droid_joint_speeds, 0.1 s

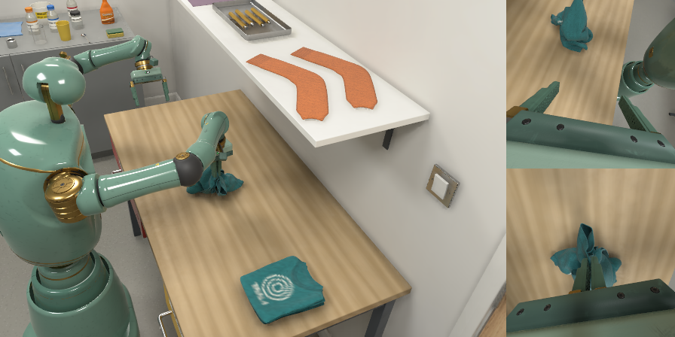R joints 111 13 -102 74 -109 100 -71, 572 -47 122, 0 0 -100, -98 -18 0, 5. L joints 97 79 -67 104 160 -110 -19, 445 332 237, 1 -57 -82, -100 -7 4, 110. Torso joints 241. Base. Camera 163 -1237 1142, 33 71 -62, 92 -40 3

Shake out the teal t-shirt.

[0.19, 0.02, 0.03, 0.02, 0.08, 0.16, -0.08, 1.00, 0.00, -0.01, 0.00, -0.01, 0.00, 0.00, 0.00, 0.00, 0.000, 0.000, 0.000, 0.00]
